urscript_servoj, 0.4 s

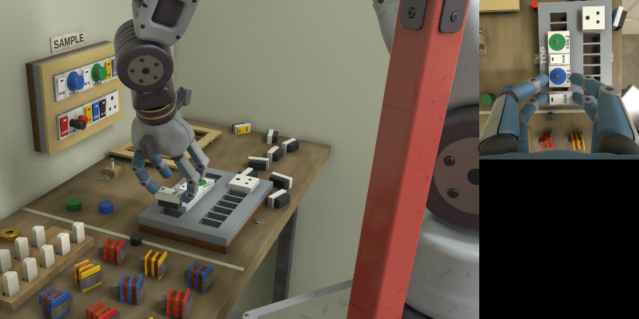R joints -33 28 125 -46 31 -146, 724 166 862, 25 -28 -93, -76 -65 -1, 32, tips 18 -24 146, 18 24 146, -18 29 148, -18 -28 148. Torso joints 381. Base. Camera -35 469 1265, 80 -45 -40, -47 -88 5
servoj([-0.5722, 0.4952, 2.1900, -0.8084, 0.5424, -2.5555])
rq_move(191)
set_thumb([0.018, -0.024, 0.146])
set_index([0.018, 0.024, 0.146])
set_middle([-0.018, 0.029, 0.148])
set_ring([-0.018, -0.028, 0.148])
set_torso([0.381])
set_base([0.000, 0.000, 0.0000])

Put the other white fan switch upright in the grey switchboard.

servoj([-0.5719, 0.5028, 2.1919, -0.8113, 0.5382, -2.5470])
rq_move(190)
set_middle([-0.018, 0.016, 0.145])
set_ring([-0.018, -0.016, 0.145])
set_base([0.000, 0.000, -0.0002])
